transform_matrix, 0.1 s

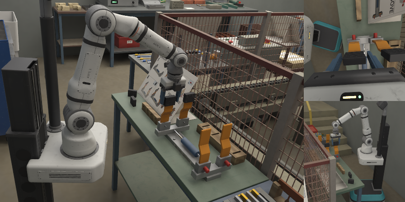R 458 155 1045, -4 11 -99, 92 40 1, 72. Base. Camera 236 -1028 1657, 10 88 -46, 99 -7 9
matrix: -0.393 0.919 -0.040 0.458 0.912 0.395 0.109 0.155 0.116 0.006 -0.993 1.045; gripper: 0.072
base: 0.000 0.000 0.000

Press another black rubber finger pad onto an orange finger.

matrix: -0.393 0.919 -0.039 0.459 0.912 0.395 0.109 0.152 0.116 0.007 -0.993 1.065
